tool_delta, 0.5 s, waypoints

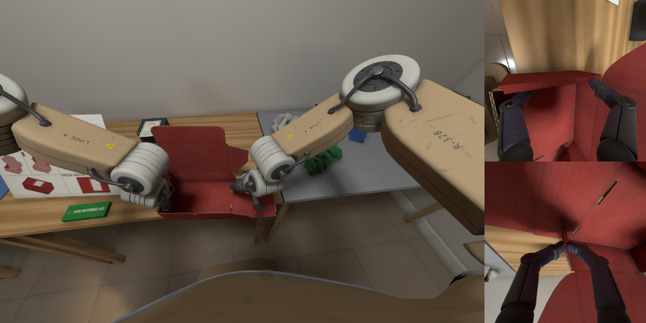R -9 522 314, -27 85 46, -93 -10 -36, 0, tips 0 -6 145, 0 8 145. L -257 504 281, -23 85 47, -7 -50 87, 78, tips 0 48 146, 0 -47 147. Base. Head -7 51. Camera 1374, 0 77 63, 100 0 0

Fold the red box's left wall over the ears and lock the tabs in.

R498498500501501500500t500519489i500470482 L499496509501500502498t500499500i500501500 B500500500
